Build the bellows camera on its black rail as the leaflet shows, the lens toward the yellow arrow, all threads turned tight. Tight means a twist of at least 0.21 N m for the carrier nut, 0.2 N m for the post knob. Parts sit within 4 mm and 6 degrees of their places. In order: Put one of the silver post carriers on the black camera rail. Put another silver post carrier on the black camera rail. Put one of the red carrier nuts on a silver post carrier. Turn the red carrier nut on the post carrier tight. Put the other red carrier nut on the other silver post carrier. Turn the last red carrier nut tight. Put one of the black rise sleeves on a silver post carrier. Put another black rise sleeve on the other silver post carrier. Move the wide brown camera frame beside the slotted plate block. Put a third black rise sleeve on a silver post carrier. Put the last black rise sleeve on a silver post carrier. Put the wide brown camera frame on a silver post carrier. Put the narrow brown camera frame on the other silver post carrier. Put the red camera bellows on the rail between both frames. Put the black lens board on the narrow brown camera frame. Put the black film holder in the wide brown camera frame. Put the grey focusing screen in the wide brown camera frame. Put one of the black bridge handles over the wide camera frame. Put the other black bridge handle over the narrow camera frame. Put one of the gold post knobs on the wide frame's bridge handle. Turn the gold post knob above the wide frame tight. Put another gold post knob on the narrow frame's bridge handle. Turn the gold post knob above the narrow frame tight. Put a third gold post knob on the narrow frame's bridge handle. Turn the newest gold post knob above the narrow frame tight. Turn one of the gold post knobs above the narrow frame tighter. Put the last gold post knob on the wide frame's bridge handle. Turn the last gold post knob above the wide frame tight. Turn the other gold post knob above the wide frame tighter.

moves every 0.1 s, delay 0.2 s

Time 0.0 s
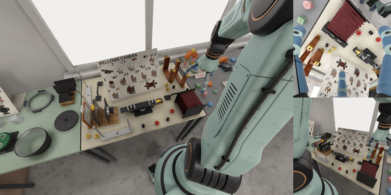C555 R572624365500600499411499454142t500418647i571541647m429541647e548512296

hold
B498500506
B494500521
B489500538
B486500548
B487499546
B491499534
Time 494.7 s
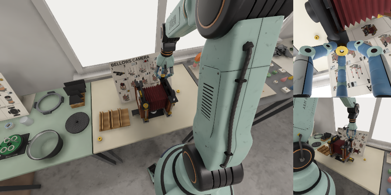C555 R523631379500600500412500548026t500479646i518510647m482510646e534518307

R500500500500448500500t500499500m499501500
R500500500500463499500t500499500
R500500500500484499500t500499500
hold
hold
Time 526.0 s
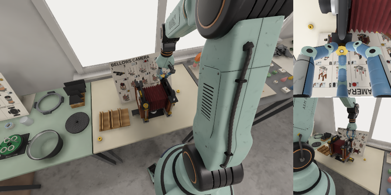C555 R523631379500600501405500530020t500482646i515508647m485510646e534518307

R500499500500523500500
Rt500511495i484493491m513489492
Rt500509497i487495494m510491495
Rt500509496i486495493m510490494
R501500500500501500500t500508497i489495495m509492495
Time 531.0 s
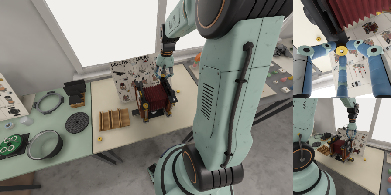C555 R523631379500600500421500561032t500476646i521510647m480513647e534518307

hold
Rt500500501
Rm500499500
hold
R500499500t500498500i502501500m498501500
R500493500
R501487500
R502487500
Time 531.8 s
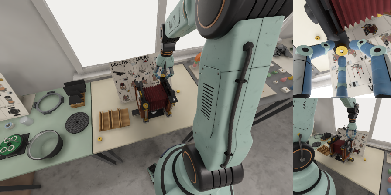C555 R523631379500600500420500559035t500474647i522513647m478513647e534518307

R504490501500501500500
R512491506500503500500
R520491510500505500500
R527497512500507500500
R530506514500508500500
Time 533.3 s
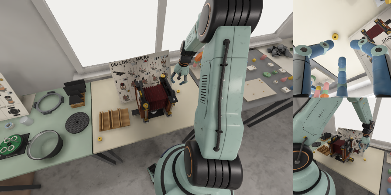C555 R555662394499600499439500579039t500473647i524513647m476514647e547537332

R510531506501503500500
R507521504
R504511502501501500500
hold
hold
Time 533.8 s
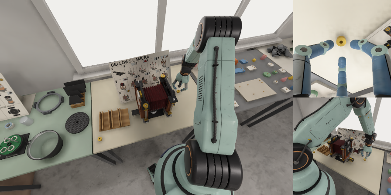C555 R562683397500600500443500582039t500473647i524513647m476514647e551552343

hold
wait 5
R500501499
R500503499
R500505499
R499505500
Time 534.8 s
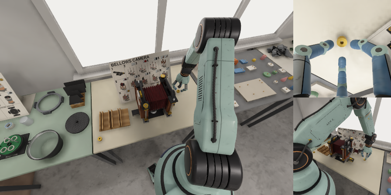C555 R562684397500600501444499583039t500473647i524513647m476514647e552552343

R499505500
R500505500
R500505499
R500505499
R500505500
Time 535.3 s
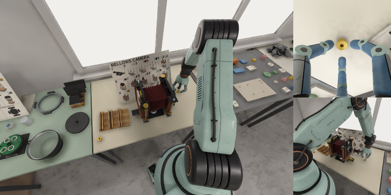C555 R562686397500600501444499583039t500473647i524513647m476514647e552554344

R500505500
R500505500
R500505500
R500505500
R500505501
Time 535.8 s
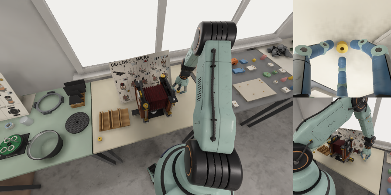C555 R562689396500600500444499583039t500473647i524513647m476514647e552556345

R500505501
R500505500
R500504500
R500500500
hold
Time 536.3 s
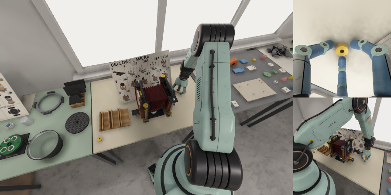C555 R562692397500600500444499583039t500473647i524513647m476514647e552558346

hold
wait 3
Rt500505500i496498500m505497500
hold
Rt500505500i496498500m505497500
Rt500505500i496498500m505497500
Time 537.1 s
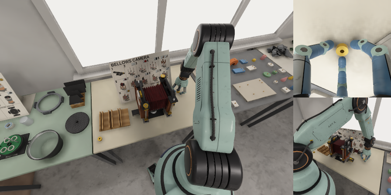C555 R562692396500600500444499583034t500475647i522512647m478513647e552557346

Rt500505500i496498500m505497500
Rt500505500i496498500m505497500
Ri495497500m503498500
Rt500503499i497498499m504498498
Rt500506497i493496496m508495495
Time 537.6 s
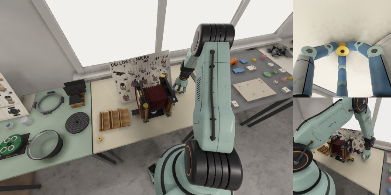C555 R562691397500600501444499583022t500481647i517510647m484509648e552557346

Rt500509495i489494493m512493493
hold
hold
Ri489494495
hold
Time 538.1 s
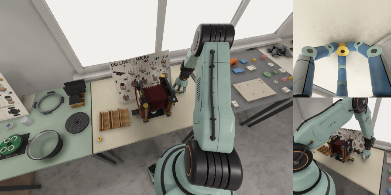C555 R562692396500600501444499583020t500483646i517510646m485508646e552558346

hold
R499493499
R498484497
R495470489500499500500
R492457481499497500500
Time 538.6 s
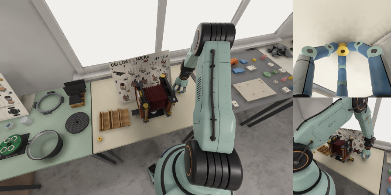C555 R562690396500600501444499583020t500483646i517510646m485508646e552557345

R489449476499497500500
R488447473499497500500
R487447472499497500500
R487446471499497500500
R487445471499497500500
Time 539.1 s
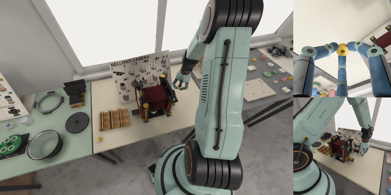C555 R557665385500600501440499580020t500483646i517510646m485508646e548536332

R487446471499497500500
R486447469499497500500
R485449467499496500500
R483453463499495500500
R482459460499495500500
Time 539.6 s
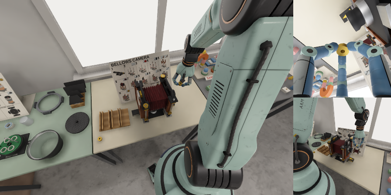C555 R549635369500600501435499576020t500483646i517510646m485508646e543516305

R482471459498496500500
R482484461498496500500
R484498466499496500500
R487507471499497501500
R490511478499498501500i489493495m511495495
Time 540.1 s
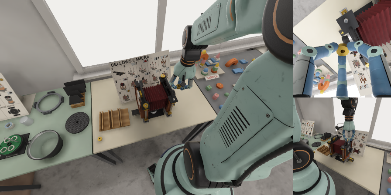C555 R539620346501600501429500570020t500483646i517510646m486508646e540506274

R493510484499498500500
R496506491
hold
hold
hold
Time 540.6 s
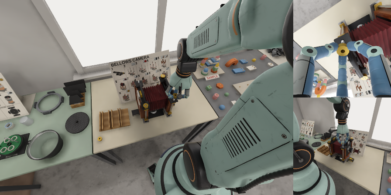C555 R535624339501600500427501568020t500483646i517509646m486509646e540506270

hold
R500503501
R501505501
R501505501i488494494m510494495
R500504501
R500504500
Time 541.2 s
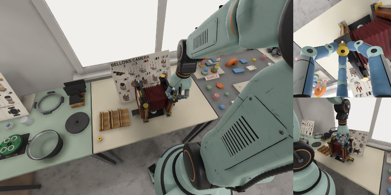C555 R536625339500600500427501568020t500483646i517509646m486509646e540506272

R500505500
R500505500
R500504500
R500504500
R500504500
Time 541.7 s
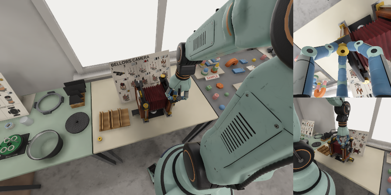C555 R536628339500600500427501568020t500483646i517509646m486509646e540506274

R500504500
R500504500
R500505500
hold
R500501500
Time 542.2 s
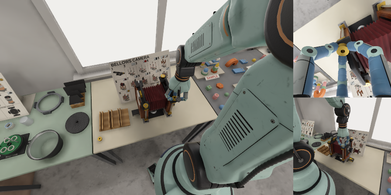C555 R536630339500600500427501568020t500483646i517509646m486509646e539507276

hold
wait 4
R500500500500520500500
R500500500500540500500t501511495i484492491m514492492
R500500500500546500500t501512495i482492491m514491492
R500499500500547501500
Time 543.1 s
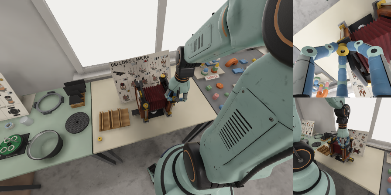C555 R536630339500600500436501577020t500483646i517509646m486509646e539507276

R499499501501547501500t501512494
R499499501501544500500
R499499501500528500500
hold
hold
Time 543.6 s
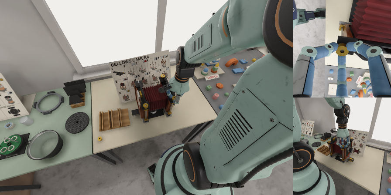C555 R535630339500600500517500599019t500482646i516509646m485508646e539507276

hold
R500500500500500500500
Rt501513494i484491491m516493492
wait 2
R500499501500504500500t500509496i489493494m511495495
Rt500503499i497498499m503498499
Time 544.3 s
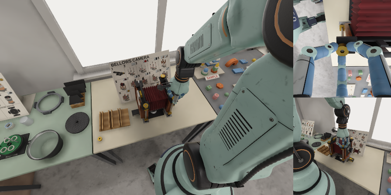C555 R535631339500600499526501597019t500483646i516509646m485508646e539507276

R499499501500483500500t500499500i501501500m499500500
R499499501500459500500t500497500i502502500m497501500
R500500501500449500500t500497499i503502499m498502499
R500500500500448500500i502501500
R500500500500448500500m499501500
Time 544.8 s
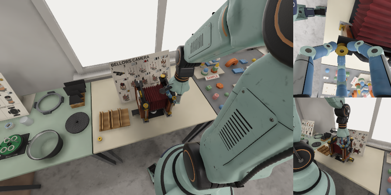C555 R535630339500600499490501599025t500479647i518510646m483508647e539507276

R500500500500450500500m498501500
R500500500500470500500m498502500
R500500500500489500500t500499500
Rt500499501
hold
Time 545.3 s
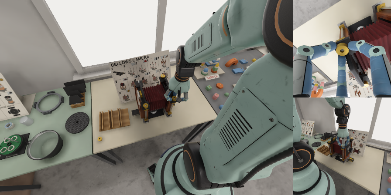C555 R535630339500600500423500564029t500478646i519511646m480511646e539507276

Rt500501501i499499501m501500501
R500500500500498500500t500505500i497498500m503498500
R500500500500495500500t500505500i496498500m504498500
R500500500500498500500t500505500i498499500m504498500
R500500500500503500500t500500499i500499500m504498501
R500501500500518500500t500500499m504498500
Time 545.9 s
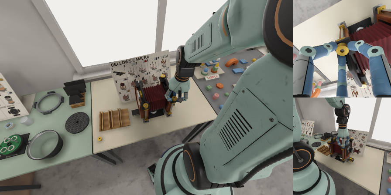C555 R535630339500600500421500561025t500480647i518511647m482510646e539507276

R500501500500536500500t500503499i498498499m501499499
R500500500500547500500t500508498i491495496m506496496
R500500499500550500500t500513495i485492492m512491492
R500500500500551500500t500515493i483491490m516490490
R499500501500549500500i484491491
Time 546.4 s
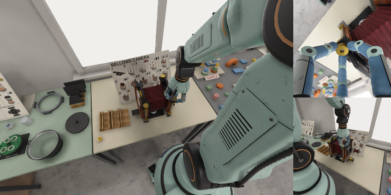C555 R535630339500600500466500594021t500482647i517509647m485509646e539507276

R499499501500535500500m515491492
R499499501501515500500
Ri485490492
hold
hold
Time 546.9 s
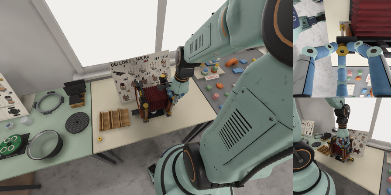C555 R535631339501600499526500597019t500482647i516509646m485508646e539507276

R500500500500500500500
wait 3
R500500500
hold
hold
Ri485489491m516492491
R500500500500501500500t500509496i489492494m511495494
R500500501500504500500t500503499i497498499m503498499
R499499501500502500500t500499500i501501500m499500500
R499499501500481500500t500497500i502502500m497501500
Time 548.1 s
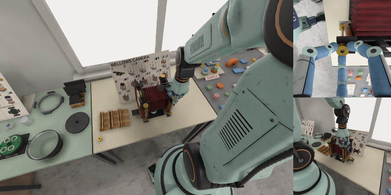C555 R536631339501600500526500596019t500483646i516509646m486508646e539507276

R500500501500458500500t500497500i503502500m497502500
R500500500500449500500
R500500500500448500500i501500500m499501500
R500500500500447500500m499501500
R500500500500452500500t500499500m499501500
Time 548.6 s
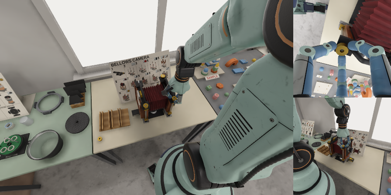C555 R535630339500600500479500598027t500478647i520511647m482510646e539507276

R500500500500472499500m498501500
R500500500500491499500
hold
hold
R500500500500497500500t500505500i497498500m503499500
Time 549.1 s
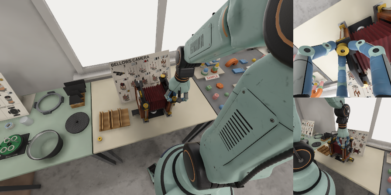C555 R535630339501600500424500564030t500477647i520511647m480511646e539507276

R500500500500495500500t500506500i495498500m504498500
R500500500500498500500t500506500i495498500m504498500
R500500500500506500500t500501499i500500499m504498500
R500501500500524500500i501500499m504498500
R500501500500541501500t500505498i495497498m502499499
